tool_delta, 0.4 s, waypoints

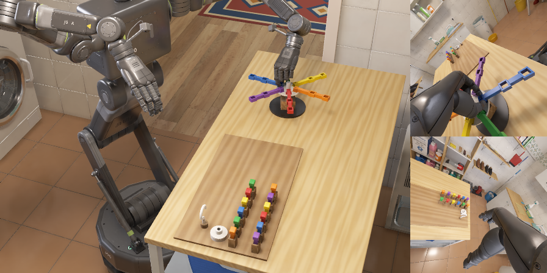R -201 974 1371, 0 100 0, 68 0 -73, 96, tips 15 -12 123, 21 106 124, 4 106 125, -13 107 122, -28 104 102. L 247 1246 1848, -1 100 -5, 51 5 86, 4, tips 16 -34 123, 17 -59 125, 6 -45 63, -10 -43 56, -22 -42 51. Base. Camera 1352, -2 63 78, 100 3 0

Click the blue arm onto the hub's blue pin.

R500499500 L502500509500500500496t503485495i502516494m500500500r500500500l500500500 B500500500
